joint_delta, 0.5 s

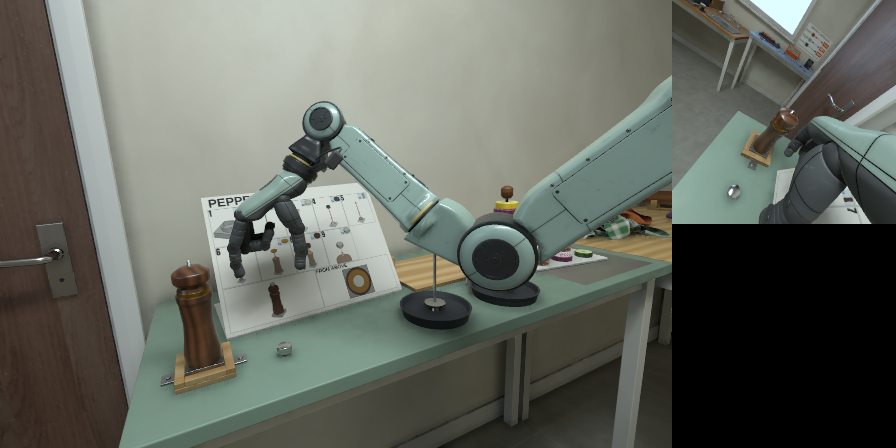R joints 5 41 92 24 -102 -30, 737 33 155, 0 0 -100, 81 59 0, 58, tips 20 3 149, 20 108 150, 8 52 89, -13 48 80. Torso joints 589. Base. Camera 404 488 325, 40 -90 -19, -92 -39 -6

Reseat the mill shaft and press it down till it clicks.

R508666291596462343474t501517483i502479480m500500500r500500499
